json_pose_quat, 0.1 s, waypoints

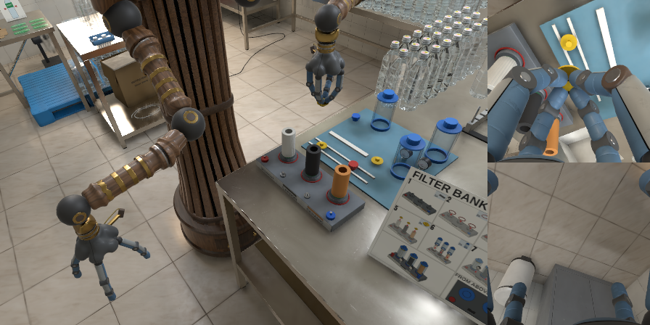R 625 -553 -7, 0 0 -100, 99 -17 0, 195, tips 0 -110 179, 109 0 179, 0 109 179, -109 0 179. L 484 338 237, 7 -1 -100, -54 84 -4, 10, tips 0 14 178, 15 0 178, 0 -15 179, -15 0 179. Base. Camera 1322 -325 924, -68 26 -69, 43 90 -8
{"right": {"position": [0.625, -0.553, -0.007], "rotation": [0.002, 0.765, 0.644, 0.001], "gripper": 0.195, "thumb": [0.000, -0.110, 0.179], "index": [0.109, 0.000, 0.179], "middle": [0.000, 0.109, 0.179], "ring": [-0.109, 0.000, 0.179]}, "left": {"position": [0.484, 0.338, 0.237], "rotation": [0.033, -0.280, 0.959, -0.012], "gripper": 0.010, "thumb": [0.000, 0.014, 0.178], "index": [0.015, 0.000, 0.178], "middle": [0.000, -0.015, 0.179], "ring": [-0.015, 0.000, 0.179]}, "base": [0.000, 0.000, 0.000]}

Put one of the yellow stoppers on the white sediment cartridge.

{"right": {"position": [0.625, -0.553, -0.006], "rotation": [0.001, 0.766, 0.643, 0.002]}, "left": {"position": [0.507, 0.222, 0.227], "rotation": [0.028, -0.278, 0.960, -0.015], "gripper": 0.000, "thumb": [0.000, 0.007, 0.175], "index": [0.004, -0.001, 0.172], "middle": [0.000, -0.002, 0.172], "ring": [-0.004, 0.000, 0.173]}}
